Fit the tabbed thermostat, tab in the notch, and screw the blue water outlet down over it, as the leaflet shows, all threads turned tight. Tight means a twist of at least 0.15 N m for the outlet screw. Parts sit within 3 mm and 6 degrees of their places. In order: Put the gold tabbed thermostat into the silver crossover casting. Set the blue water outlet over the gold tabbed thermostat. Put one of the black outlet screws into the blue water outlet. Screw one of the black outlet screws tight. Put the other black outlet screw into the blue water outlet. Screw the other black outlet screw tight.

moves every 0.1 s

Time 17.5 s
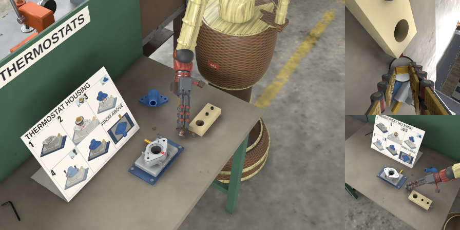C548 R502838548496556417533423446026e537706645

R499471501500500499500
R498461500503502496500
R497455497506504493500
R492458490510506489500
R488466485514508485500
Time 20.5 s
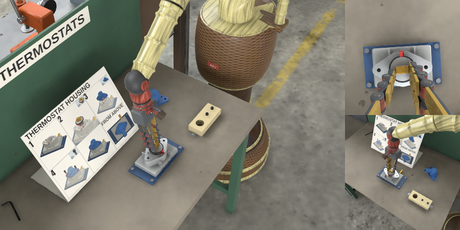C548 R477824513517598488442500419026e515702598

R500504501
R500504502500501500500
R500503502
R500502501
R500501501
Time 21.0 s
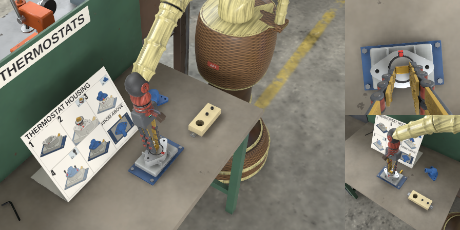C548 R476827513517598488440500420026e514703598

hold
hold
R500499501500500500510
R500498501500501500506
hold
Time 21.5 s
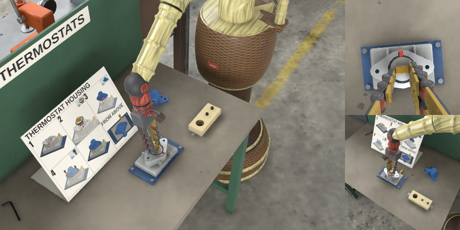C548 R476827513517598488440501420026e514704597

hold
hold
hold
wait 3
R500498502
hold
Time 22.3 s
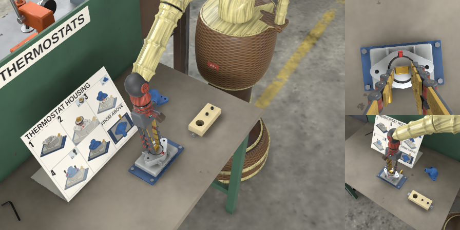C548 R476827513517598488440500420032e514703598

R500498502
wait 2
R500492502
R500485504499499500534
R500477512499493502500
R500475523499486503500
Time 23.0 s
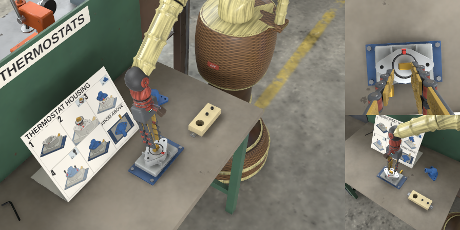C548 R476823515516598488443499418032e515699600

R499479539498475505500
R498487552497465506500
R497494557497458507500
R497497555497455507500
R498499553499453507500
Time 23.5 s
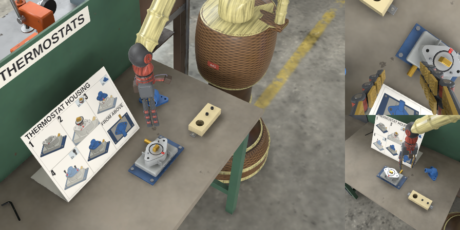C548 R475817542511599490511489401066e517683613

R499499551499453507500
R498498550500453507500
R498499552500453507500
R498499552501453506500
R498499554501453505500
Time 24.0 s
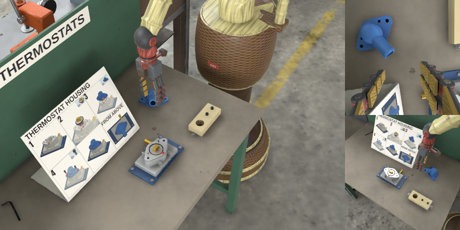C548 R474817568505600496583494444066e519673626

R498501553502456505500
R499504552502461504500
R499509544502470503500
R499512532502479502500
R500513519502487501500
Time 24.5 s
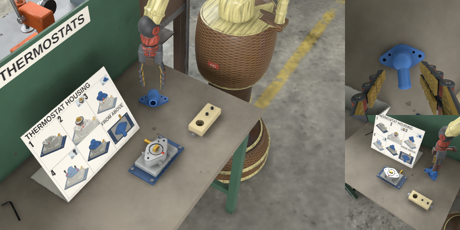C548 R473821589501600499600499495066e519668635

R500510508501493501500
R500505503501497501500
hold
R501498501
hold
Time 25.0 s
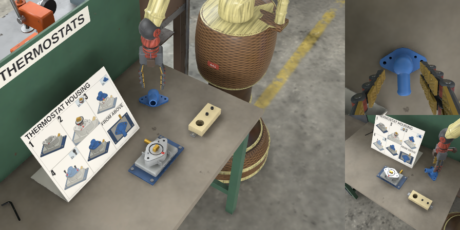C548 R473824591500600500600500502066e518669634

hold
hold
R500499500
hold
R501499500
hold
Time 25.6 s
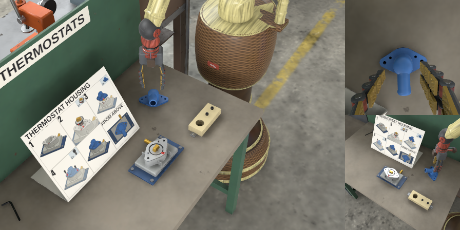C548 R473824591500600500600500502066e518670634

hold
hold
R500503501500500500491
R501508501
R501516501
R501521501500499500500
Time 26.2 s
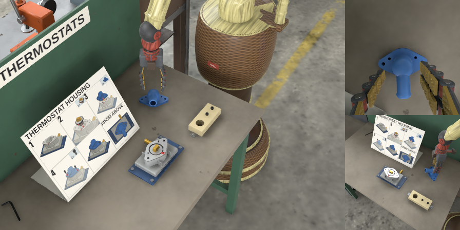C548 R473827591500600500600500502066e517672632

R500523501
R500520501
R501514501
R501508501499500500460
R501503501499501500460
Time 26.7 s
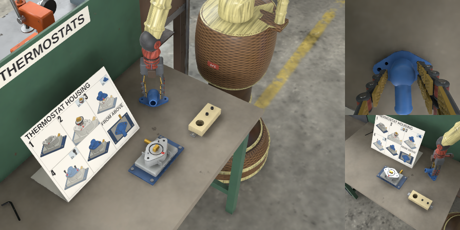C548 R473838591500600500600500502054e512678628

R500500501500501500460
R500499501500501500460
R500499501500500500490
R500499501500500500490
R500499501500500500490
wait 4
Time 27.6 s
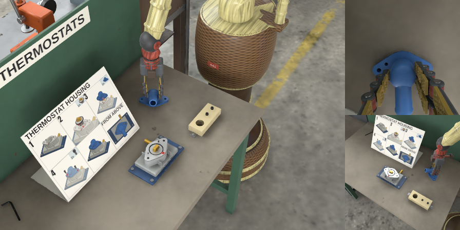C548 R473838591500600500600500501046e512678628

R501493500
R501485500
R500471500
R501460500500499500500
R501451494500494500500
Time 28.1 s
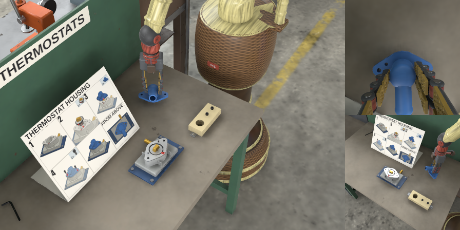C548 R473829591500600500600500502046e516672632

R501449484500490500500
R501456467500486500500
R503468454500483500500
R503482446500481500500
R503491444499480500500
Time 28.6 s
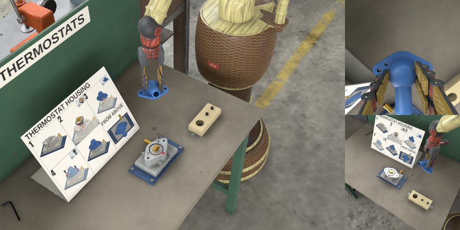C548 R474810573500600501596500528046e524668630

R504496444499480500500
R504497444499479500500
R504497444499479500500
R504497443499479500500
R503497443498480500500
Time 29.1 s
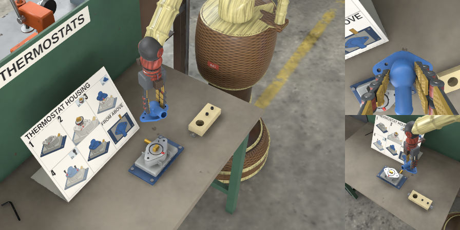C548 R477810546500600501581499558046e524679614

R503498444498481500500
R503500447499483500500
R503503450499486500500
R502509460498490500500
R501513473498493501500
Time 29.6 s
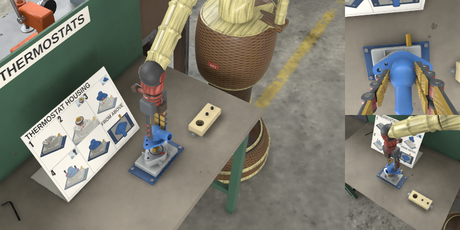C548 R479812515501600501558499581046e523695598

R500512488
R500509498499499500500
R500504503
hold
R500497501
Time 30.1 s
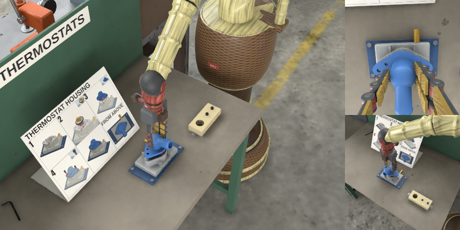C548 R479817512500600500556500583046e523699596

hold
hold
R500499502
R500501503
R500503503
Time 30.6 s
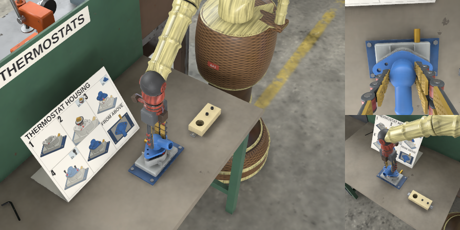C548 R479818512500600500556500583046e523700595

R500503502
R500503501
R500503501
R500503502
R500502502
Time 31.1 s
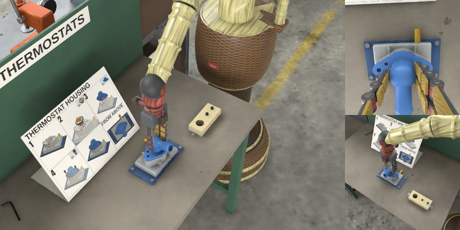C548 R479821512500600500556500583046e523701595

hold
hold
R501499501500501500511
hold
hold
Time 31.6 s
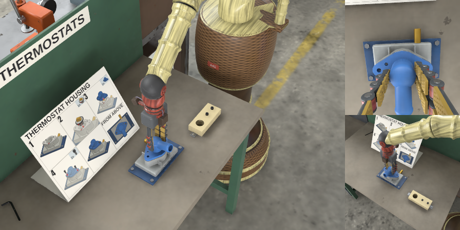C548 R479822512500600500557500582046e522702594

hold
hold
R500498502
hold
hold
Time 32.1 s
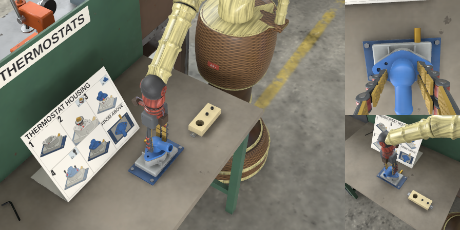C548 R479822512500600500557500582057e523702594

hold
hold
R499498503
hold
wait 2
R500492501
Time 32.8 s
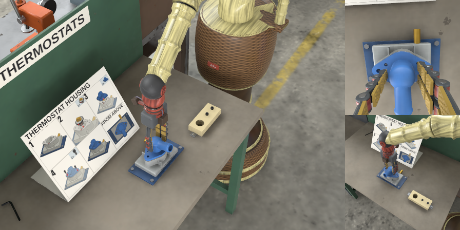C548 R479822512500600500557500582057e522702595

R500485501
R500474501
R502469504499500500465
R512468514499498500500
R524473526500496500500
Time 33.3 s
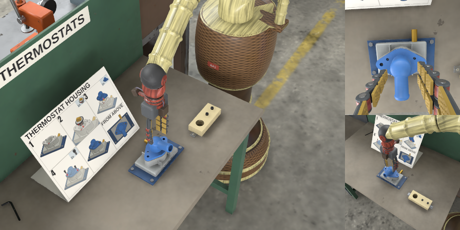C548 R479812513500600499556500583057e525693599

R534482535500495500500
R538491540501494500500
R539498542501492499500
R539499541501492499500
R539500541501492499500
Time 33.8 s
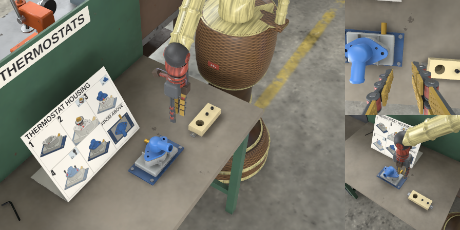C548 R500806533500600499545501589031e536675612

R539500541501491499500
R540503541501491499500
R539508541501491500500
R536517538501491500500
R533525535501492499500
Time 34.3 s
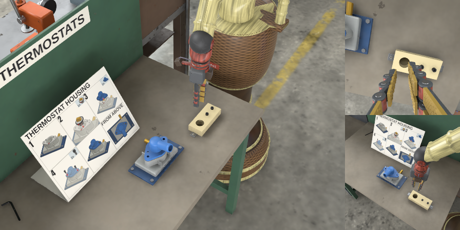C548 R520810554499600499531501595022e546665623

R527533529501493499500
R519537521500494499500
R512536513500496499500
R506530508500497500500
R502520504
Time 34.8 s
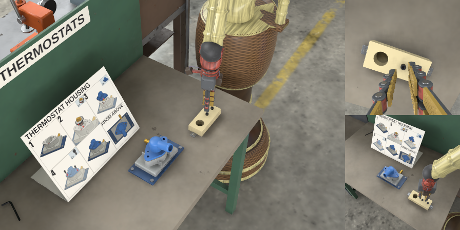C548 R529829563500600500521500598022e547671618

R501512503
R500504502
hold
R499498501
hold
hold
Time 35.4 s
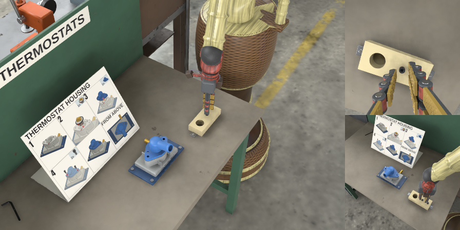C548 R529833563500600500521500598022e547673616

hold
R500499501
R500499500
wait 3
R499503502500499499497
R499508502
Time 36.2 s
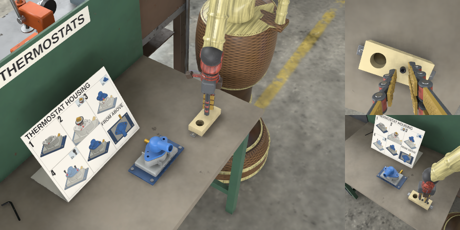C548 R529833563500600500521500598022e546674615

R499510501500499500500
R500508501
R501504501
R501501502499501500480
hold
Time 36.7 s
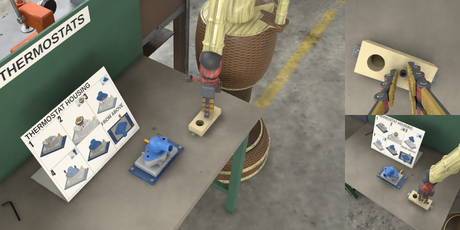C548 R529838563500600500520500598016e545676613

hold
hold
hold
R499492501
R499485501
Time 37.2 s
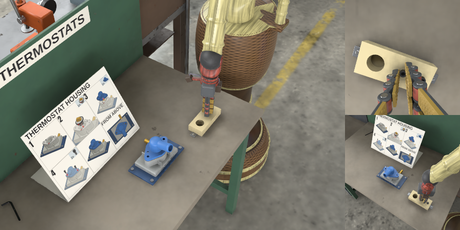C548 R529837563500600500521500598010e546676613

R499476501500498500500
R499468501501495500500
R495458496500489500500
R489452491500484500500
R480454482501479500500
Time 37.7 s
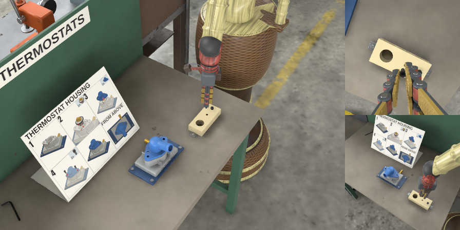C548 R527819561500600499506501600010e548666623

R471461474501475500500
R463475467501472500500
R459486463500471500500
R458495462500471500500
R458497461499472501500
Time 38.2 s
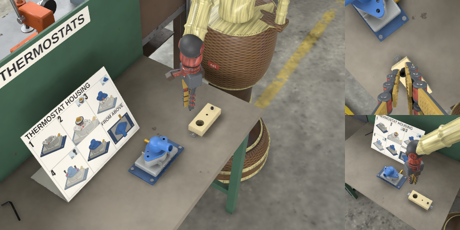C548 R509808544501600501458500591010e540670618

R458499462499473501500
R459500463499475501500
R461505465499479501500
R466511469499484501500
R478519481499490501500
